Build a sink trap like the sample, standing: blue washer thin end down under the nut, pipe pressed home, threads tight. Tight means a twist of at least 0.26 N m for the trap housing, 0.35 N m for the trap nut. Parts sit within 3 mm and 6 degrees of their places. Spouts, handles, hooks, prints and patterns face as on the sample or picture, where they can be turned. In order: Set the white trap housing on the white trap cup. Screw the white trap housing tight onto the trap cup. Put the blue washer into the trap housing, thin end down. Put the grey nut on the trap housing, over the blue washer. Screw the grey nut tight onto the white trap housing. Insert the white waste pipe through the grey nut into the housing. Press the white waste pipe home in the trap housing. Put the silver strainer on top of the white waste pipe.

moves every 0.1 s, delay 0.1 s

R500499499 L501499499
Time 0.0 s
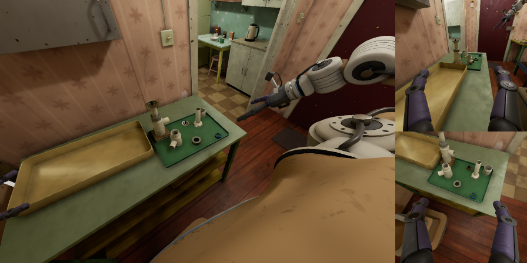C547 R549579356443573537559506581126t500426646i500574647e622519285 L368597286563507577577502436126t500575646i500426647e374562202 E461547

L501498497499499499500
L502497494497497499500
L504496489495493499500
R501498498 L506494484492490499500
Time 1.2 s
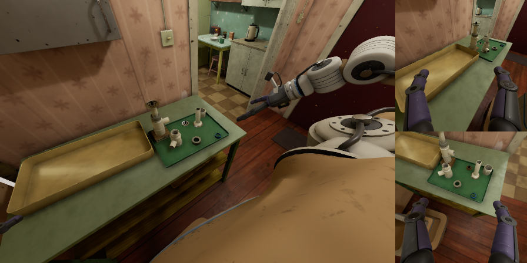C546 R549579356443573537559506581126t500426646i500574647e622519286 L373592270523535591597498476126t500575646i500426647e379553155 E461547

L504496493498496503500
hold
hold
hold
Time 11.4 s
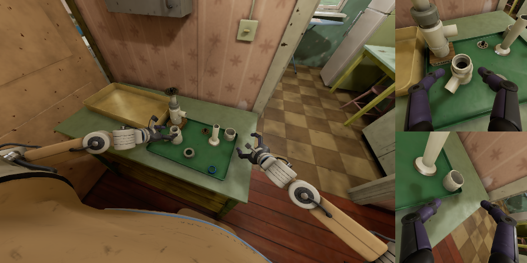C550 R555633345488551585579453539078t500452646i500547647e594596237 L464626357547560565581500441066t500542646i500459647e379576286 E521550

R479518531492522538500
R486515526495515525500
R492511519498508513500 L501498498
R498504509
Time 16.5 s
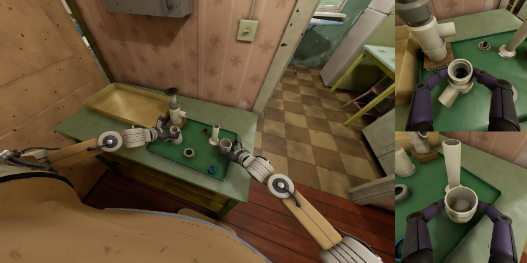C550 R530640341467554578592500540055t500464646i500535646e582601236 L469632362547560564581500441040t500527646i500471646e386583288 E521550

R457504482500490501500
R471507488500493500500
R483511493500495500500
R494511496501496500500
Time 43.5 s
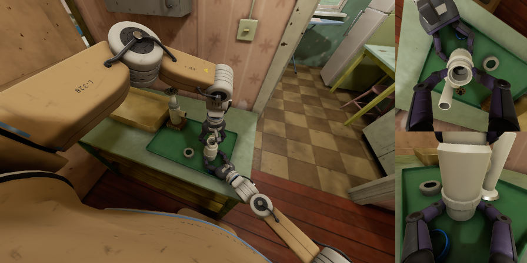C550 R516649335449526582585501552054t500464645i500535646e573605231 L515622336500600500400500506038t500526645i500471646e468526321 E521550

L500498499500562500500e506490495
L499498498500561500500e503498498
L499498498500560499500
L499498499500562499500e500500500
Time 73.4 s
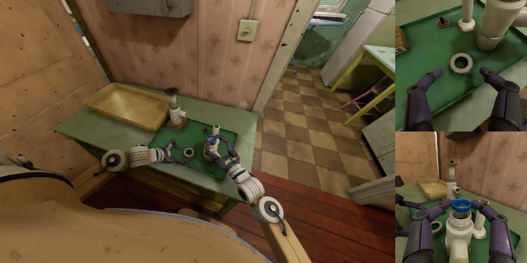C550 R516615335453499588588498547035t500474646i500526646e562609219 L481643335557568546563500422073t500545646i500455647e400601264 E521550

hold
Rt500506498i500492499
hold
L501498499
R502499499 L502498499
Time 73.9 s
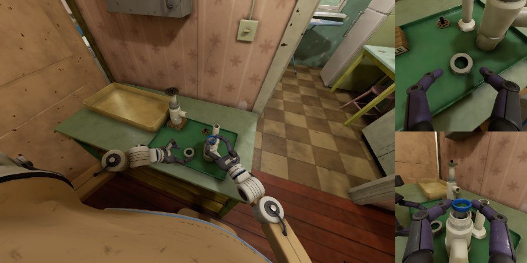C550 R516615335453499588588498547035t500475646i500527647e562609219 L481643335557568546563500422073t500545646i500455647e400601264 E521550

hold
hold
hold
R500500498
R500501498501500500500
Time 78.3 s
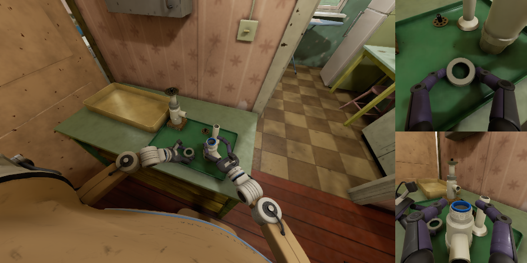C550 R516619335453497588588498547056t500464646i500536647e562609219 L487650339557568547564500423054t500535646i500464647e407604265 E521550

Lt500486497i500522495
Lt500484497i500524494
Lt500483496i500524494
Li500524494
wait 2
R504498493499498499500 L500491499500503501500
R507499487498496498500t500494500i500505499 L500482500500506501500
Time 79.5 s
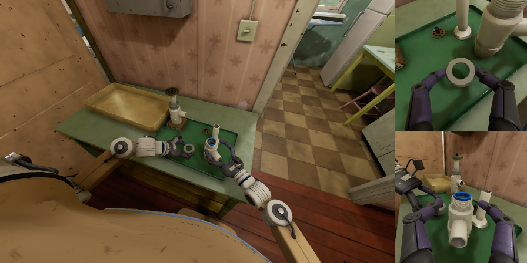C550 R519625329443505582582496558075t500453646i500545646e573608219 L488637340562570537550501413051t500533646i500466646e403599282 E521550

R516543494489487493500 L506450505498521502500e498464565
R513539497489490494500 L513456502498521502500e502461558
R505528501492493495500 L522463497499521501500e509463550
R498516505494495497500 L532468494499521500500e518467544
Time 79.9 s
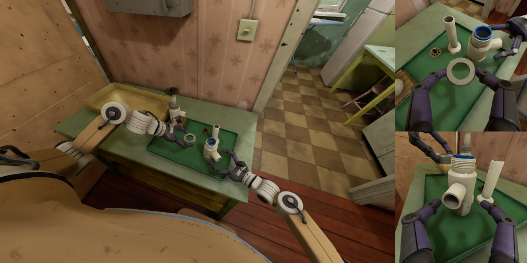C550 R524644327431522569571499571078t500452646i500547647e580605228 L491618341568572517524501403051t500533646i500466646e404584305 E521550

R496506504 L540477491499521498500e525472538
L543484490499520498500e528475532
R500498498500500499500 L539493490500519497500e527481524
R500498498 L530500492500516497500e523487516
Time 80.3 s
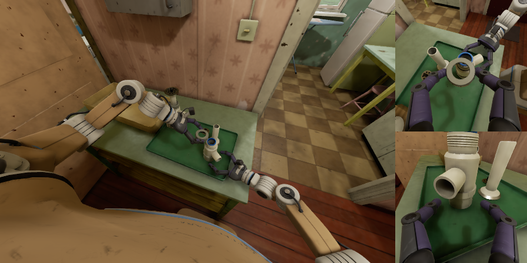C550 R523646328429525566569501573078t500452646i500547647e580603231 L507610337571570496495500400051t500533646i500466646e414574318 E521550

L518505495500512497500
L508506498500507498500
L502504499
L500501498
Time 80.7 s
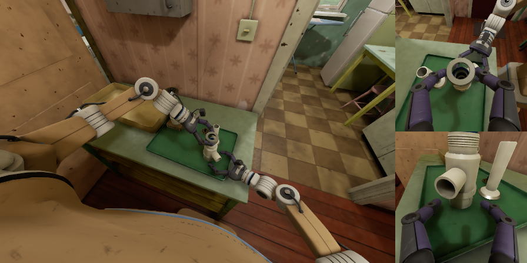C550 R523646328430526566569500573078t500452646i500547647e580604231 L514613336572568485480500402051t500533646i500466646e418573320 E521550

hold
hold
L500500499
L500502499
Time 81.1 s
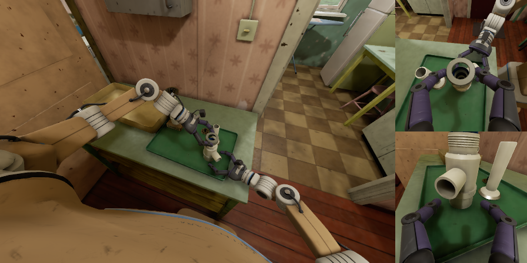C550 R523646328430526566569500573078t500452646i500547647e580604231 L514613336572568485480500402051t500533646i500466646e418573320 E521550

L500505498
L500508498500500501500
L501509499
L501508499
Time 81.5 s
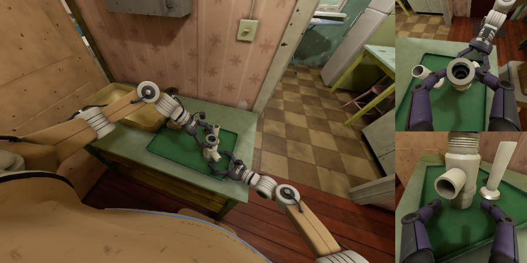C550 R523646328430526566569500573078t500452646i500547647e580604231 L514616336571569485480499402051t500533646i500466646e419574319 E521550

L500506499
L500503498
L500501498
hold
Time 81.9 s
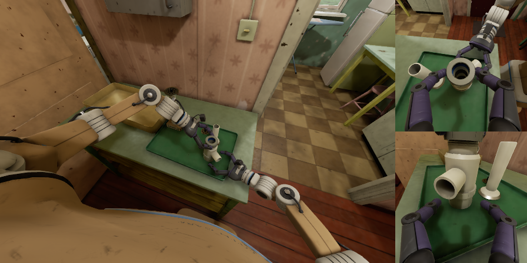C550 R523646328430526566569500573078t500452646i500547647e580604231 L514619336571568485480500402051t500533646i500466646e419575318 E521550

L500499499
hold
Lt500488497i500519496
Lt500496499i500506499
Lt500501500i500499500
Lt500503500i500497500
Lt500505500i500495500
Lt500511500i500489500
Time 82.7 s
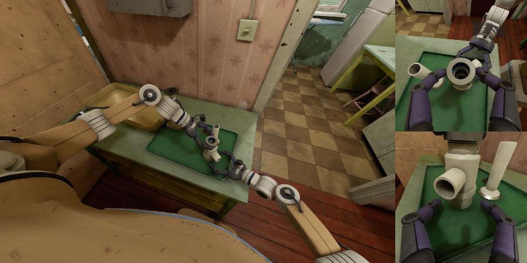C550 R523646328430526566569500573078t500452646i500547647e580603231 L514619336571569485480500402057t500537646i500463646e419575318 E521550

Li500491500
Lt500506500i500495500
Lt500501500
hold
L500498499501500501500
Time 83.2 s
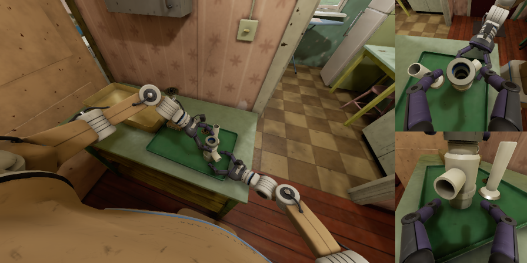C550 R523646328430526566569500573078t500452646i500547647e580604231 L514619336571569485480500402074t500546646i500455646e419575318 E521550

L500498499501500503500
L501498498502501507500
L502498498503501512500e517483514
L503496498504501516500e525473519
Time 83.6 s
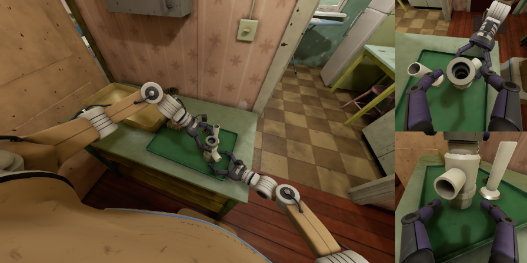C550 R523646328430526566569500573078t500452646i500547647e580604231 L514619336565575487479500402074t500545646i500455646e422572321 E521550

L503496498504500519500e530466520
L503496499505500520500e535463518
L502497499505501520500e539461515
L502496498504501520500e543460511
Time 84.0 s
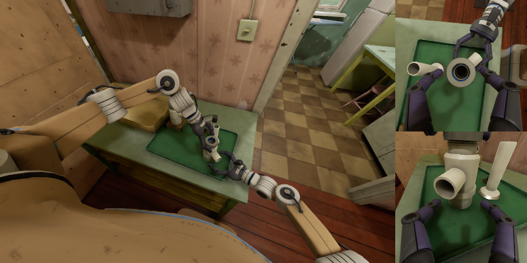C550 R523647328430526566569500573078t500452646i500547647e580604231 L514619336542590492478501402074t500545646i500455646e435558328 E521550

L502497498504501521500e547460505
L503497498504501521500e551462499
L503497498505501520500e552467493
L502497498504501519500
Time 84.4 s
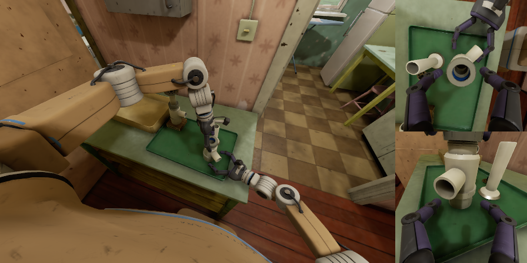C550 R523646328430526566569500573078t500452646i500547647e580604231 L514618336515599497477500403074t500545646i500455646e454543328 E521550

L501497498503501514500
L501498499502500510500
L500498499502500505500
hold
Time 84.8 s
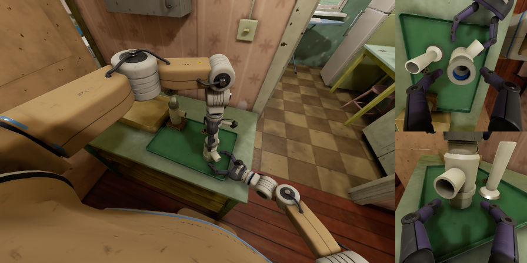C550 R523646328430526566569500573078t500452646i500547647e579604231 L515618336499600500477500403074t500545646i500455646e466537324 E521550

hold
L498499499
R499499500
R496500502 L499500498e501496499
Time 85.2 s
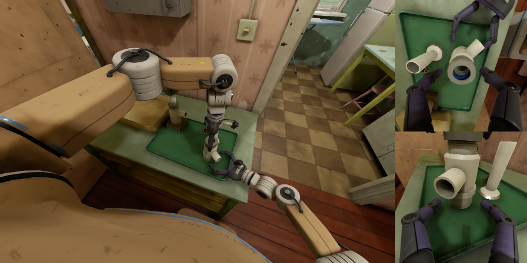C550 R523646328430526566569500573078t500452646i500547647e579604231 L514618336500600501476500403074t500545646i500455646e466537324 E521550

R492501505 L498500498e500494499
R486502510 L498500498499500500500e501496499
R483504513e487494521 Le499498500
R485503511e488491521 L498500498
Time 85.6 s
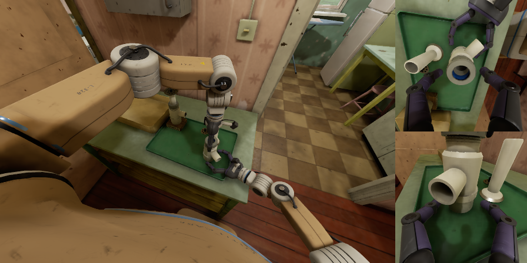C550 R518647332429526566568500573078t500452646i500547647e576602237 L514617336499600500476500403074t500545646i500455646e465534324 E521550

R490500508 L499498498500500499500
R494500503 L499499498
hold
hold
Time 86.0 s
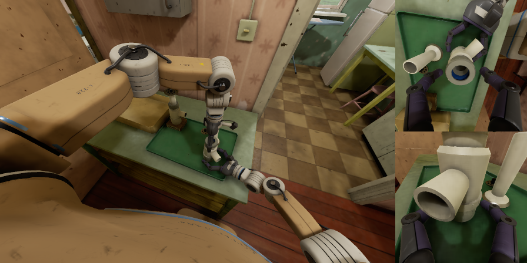C550 R515649334430526566569500573078t500452646i500547647e573600241 L514619335500600500476500403074t500545646i500455646e465534324 E521550

Rt500506500i500495500 Lt500495500i500505500
hold
Ri500495500 Lt500495500i500505500
Rt500505500i500495500 Lt500495500i500505500
Rt500504500i500495500 Lt500495500i500505500
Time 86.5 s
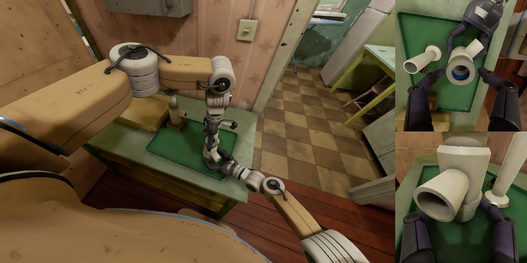C550 R515649334430526566569500573068t500458646i500542647e573601241 L514618335500600500476500403064t500540646i500460646e465534324 E521550

Rt500504500i500495500 Lt500495500i500505500
Rt500505500i500495500 Lt500495500i500505500
Rt500505500i500495500 Lt500495500i500505500
Rt500500501i500495500 Lt500494499i500509499
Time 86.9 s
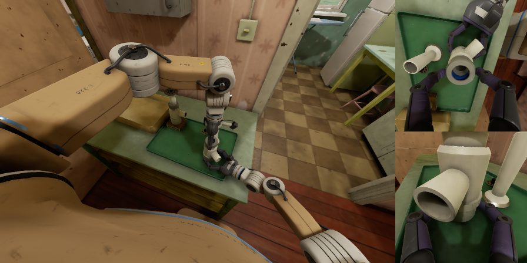C550 R515649334430526566569500573057t500463646i500537647e573601241 L514618335500600500476500403054t500535646i500464647e465534324 E521550

Rt500507499i500489498 Lt500481495i500529492
Rt500521495i500469492 Lt500468489i500546481
Rt500535488i500454481 Lt500465486i500550476
Rt500537486i500450477 Lt500463485i500551475
Rt500538485i500449475
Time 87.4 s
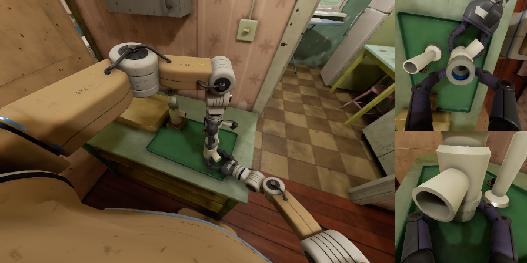C550 R515649334430526566569500573053t500465646i500535646e573601240 L514619335500600500476500403050t500533645i500466646e465534324 E521550

hold
hold
Rt500536486
hold
R499498499 L498498498
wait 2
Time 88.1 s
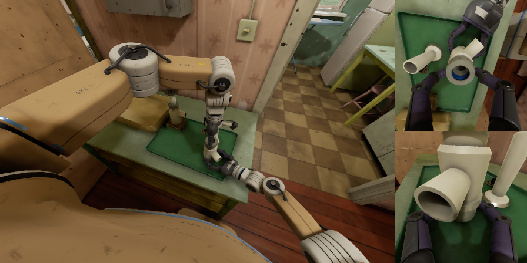C550 R515649334430526566569500573053t500466645i500535646e573601240 L514618335500600500477500403050t500532645i500466646e464534324 E521550

hold
L500498498500525500500e504486497
L500498498500550501500e506478496
R500498499 L500498498500562501500
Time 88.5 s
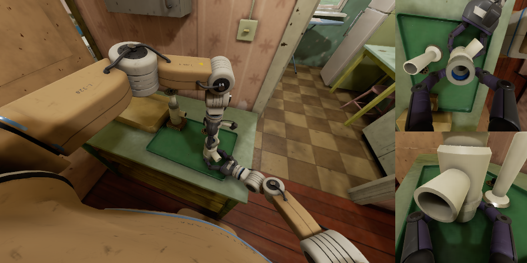C550 R515649334430526566569500573053t500466645i500535646e573601240 L514618335500600500456500410050t500532645i500466646e465530323 E521550

L499498499500564500500
L499499499499562500500
L499499499500562500500
L499498498500563500500
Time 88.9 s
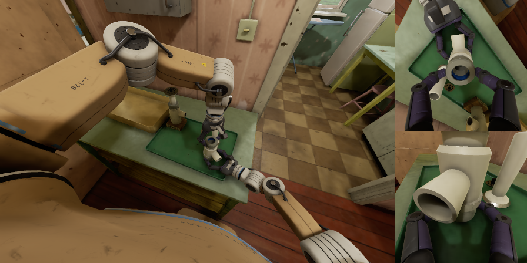C550 R515649334430526566569500573053t500465645i500535646e573601240 L514618335500600500403500477050t500532645i500466646e467525322 E521550

L499498498500564500500e506486494
L499499498500562501500
L499498498500563500500
L499498498499563500500e504496497
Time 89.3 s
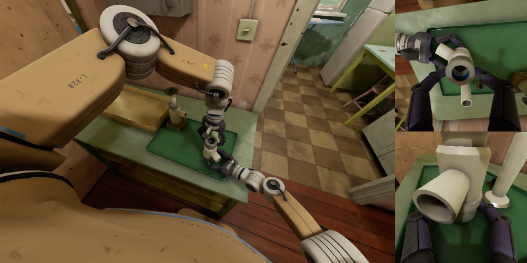C550 R515649335430526566569499573053t500465645i500535646e573601240 L514618335500600500421499561050t500532645i500466646e468519320 E521550

L499499499500563500500e502503500
L499499499500562500500e501505501
L499498498500563500500e501502500
L499499498500562500500e502500499
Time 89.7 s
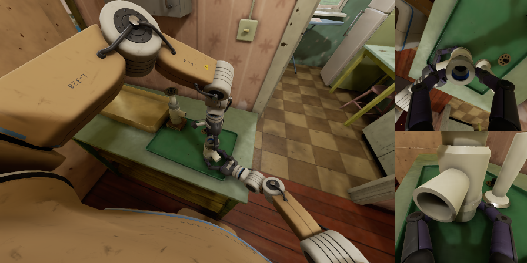C550 R515649334430526566569499573053t500465645i500535646e573601240 L514619336500600500498500600050t500533645i500466646e468520320 E521550

L499499498500563500500e502501499
L499498498500563500500e501502500
L499498498500562500500e502503500
L499499498500564500500e502503500
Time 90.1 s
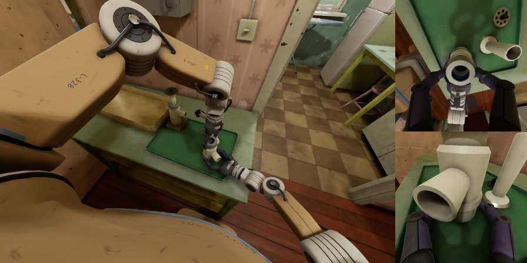C550 R515649335430526566569499573053t500465645i500535646e573601240 L514619335500600500576500565050t500533645i500466646e468520320 E521550

L499499498499562500500e503502499
L499498498499562501500e502501499
L499498499500562500500e501502500
L499499499500562500500e501503500
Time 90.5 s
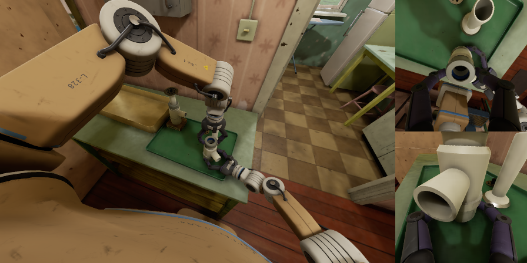C550 R515649335430526566569500573053t500465645i500535646e573601241 L514619335500600500598500482050t500532645i500466646e468520320 E521550

L498499499500564500500e501502500
L499498499500562500500
L499498499500562500500
L499498499500562500500
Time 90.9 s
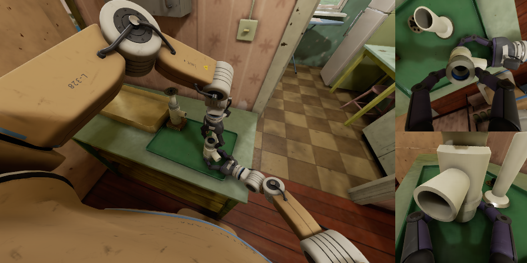C550 R515649335430526566569500573053t500466645i500535646e573601241 L514619335500600500548500412050t500532645i500466646e469518319 E521550

L499498499500558500500t500473491i500541484
L499498498500538500500t500490498i500515497
L500498498500516500500t500501500i500499500
Lt500503500i500497500
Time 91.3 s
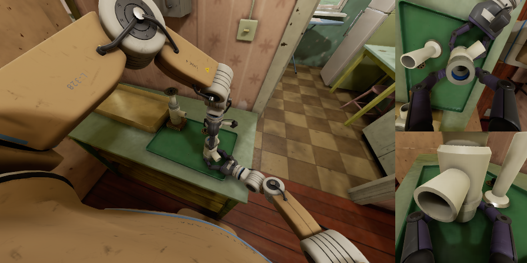C550 R515649335430526566569500573053t500466645i500535646e573601241 L514619335499600500483500401051t500533645i500465646e471515317 E521550

Lt500505500i500496500
Lt500507500i500495500
hold
Li500498500
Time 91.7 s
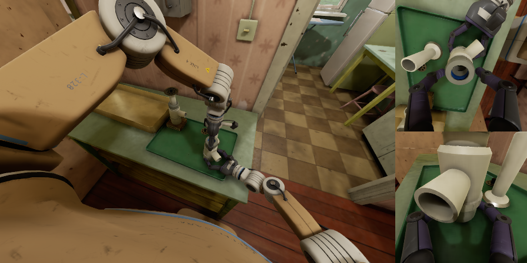C550 R515649335430526566569500573053t500466645i500535646e573601241 L514619335499600500483500401062t500539645i500460646e471515317 E521550

L499499499500496500500
L499499499500476500500i500501500
L499499499500453500500
L499499499501441500500
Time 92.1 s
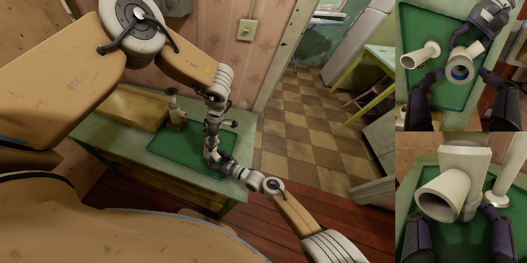C550 R515649335430526566569500573053t500466645i500535646e573600241 L514619335499600500505500400066t500541646i500459646e470517318 E521550

L499499499501438500500
L499498499501437500500
L499498499500437500500
L499499499500437500500
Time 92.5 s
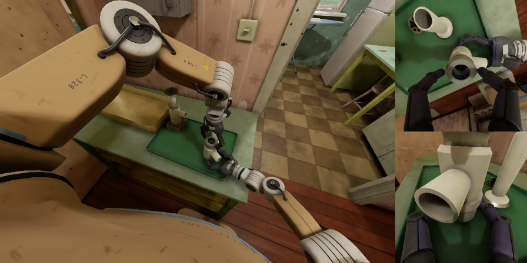C550 R515649335430526566569500573053t500466645i500535646e573600241 L514619335500600500580500440065t500541646i500460646e468522321 E521550

L499499499501438500500
L500499498501438500500
L500499498500437500500
L499499499500438500500e499510502
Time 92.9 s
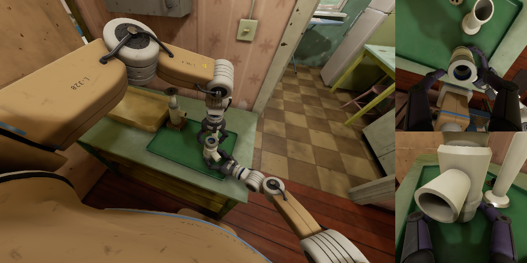C550 R515649335430526566569500573053t500466645i500535646e573600241 L514619335500600500597500524065t500541646i500460646e466528323 E521550

L499499499500437500500e501503500
L499499499500438500500
L500498498500437500500e502501499
L499499498500437501500e504501498
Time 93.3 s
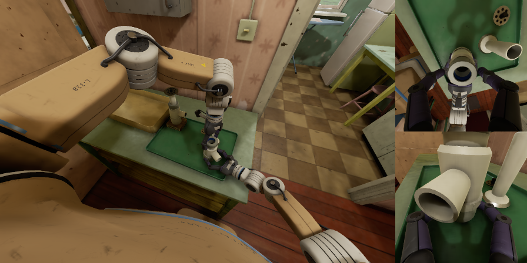C550 R515649335430526566569500573053t500466645i500535646e573601241 L514619335500600500543500590065t500541646i500460646e466529323 E521550

L500498499500437501500e503498499
L499499499500437500500e502501499
L499499499501437500500e502501499
L499498498501438500500e503500498
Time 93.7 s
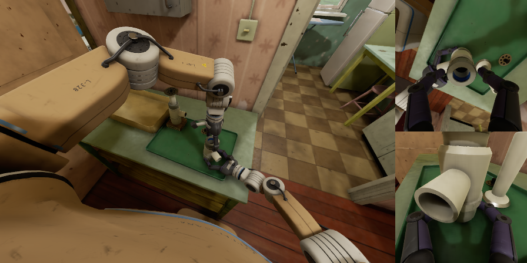C550 R515649335430526566569500573053t500466645i500535646e573600241 L514619335500600500457500590065t500541646i500460646e466529323 E521550

L500498498500436500500e502499499
L499499498500438500500e501502500
L499499499500437500500e502501499
L499499499500438500500e502501499
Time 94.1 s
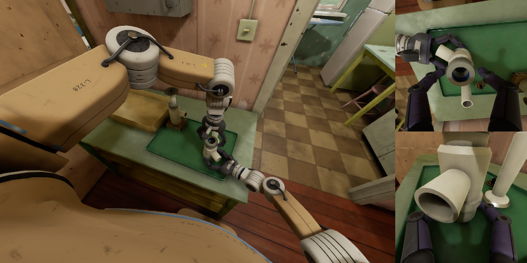C550 R515649335430526566569500573053t500466645i500535646e573601241 L514619335499600500403499523065t500541646i500460646e466528323 E521550

L499498499500438500500e501503500
L499499499501438500500e502502499
L499499499501437500500
L500499498500438500500
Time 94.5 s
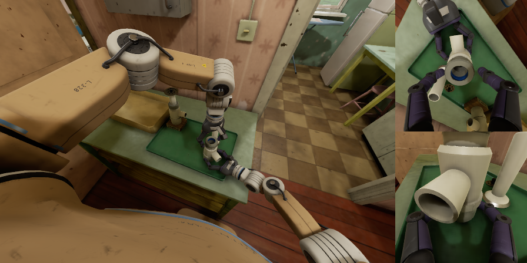C550 R515649335430526566569500573052t500466645i500535646e573601241 L514619335499600500421499439065t500541646i500460646e466529323 E521550

L499498498500442500500t500495500i500505500e500509501
L499499499500462500500
L499498499501484500500t500495500i500505500
Lt500496500i500499500
